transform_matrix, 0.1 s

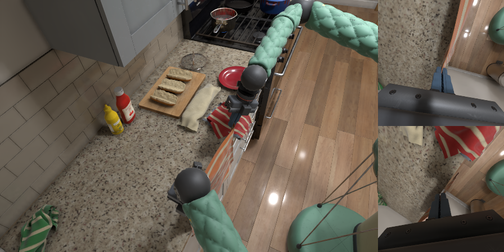R 704 16 620, 25 27 -93, -76 -54 -36, 2. L 762 388 621, 20 -8 -98, -97 14 -21, 2. Base. Camera 594 642 1366, 28 -58 -76, -94 -34 -8
right matrix: 0.596 -0.765 0.247 0.704 -0.800 -0.535 0.272 0.016 -0.076 -0.359 -0.930 0.620; gripper: 0.002
left matrix: -0.155 -0.967 0.204 0.762 -0.987 0.141 -0.078 0.388 0.047 -0.214 -0.976 0.621; gripper: 0.002
base: 0.000 0.000 0.000

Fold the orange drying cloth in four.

right matrix: 0.568 -0.799 0.198 0.727 -0.813 -0.507 0.285 0.012 -0.127 -0.323 -0.938 0.614; gripper: 0.000
left matrix: -0.153 -0.977 0.152 0.785 -0.987 0.144 -0.071 0.384 0.047 -0.160 -0.986 0.614; gripper: 0.000
